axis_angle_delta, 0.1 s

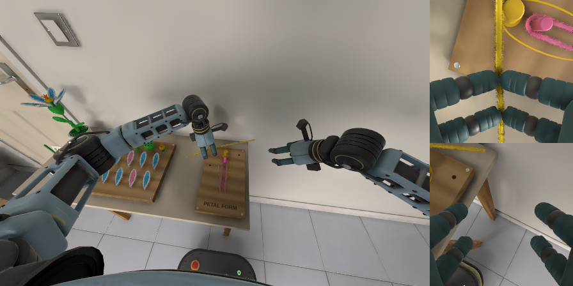R 468 -188 119, 54 28 -79, 46 -89 0, 60, tips 19 -38 131, 19 38 131, -19 38 131, -19 -37 131. L 501 78 43, 6 -16 -98, -94 -34 0, 0, tips 19 6 109, 19 -10 109, -19 -8 109, -19 8 109. Base. Head 7 48. Camera 131 9 522, 66 8 -75, 12 -99 0

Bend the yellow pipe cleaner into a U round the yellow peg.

right position: 0.0 0.0 0.0; rotation: 0.85 -0.04 0.53 0.1; gripper: 6.1; thumb: 0.0 0.0 0.0; index: 0.0 0.0 0.0; middle: 0.0 0.0 0.0; ring: 0.0 0.0 0.0
left position: 2.0 -1.7 -0.1; rotation: 0.09 0.01 -1.00 9.0; thumb: 0.0 -0.3 -0.2; index: 0.0 0.5 -0.3; middle: 0.0 0.5 -0.3; ring: 0.0 -0.5 -0.3
head: -0.1 0.0
